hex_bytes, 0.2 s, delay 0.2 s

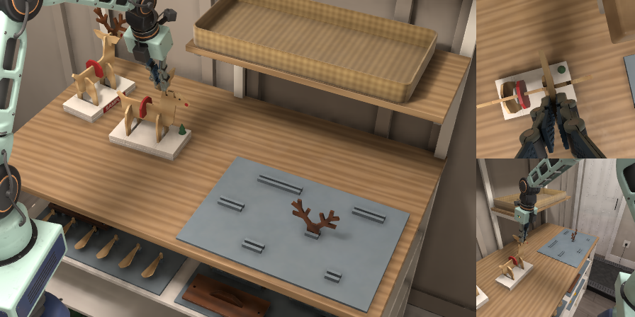R -192 1033 1449, 10 97 24, 91 0 -41, 5. Base. Camera 2085, 0 67 75, 100 0 0

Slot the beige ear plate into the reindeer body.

7F08008377F6804806FFF800800800
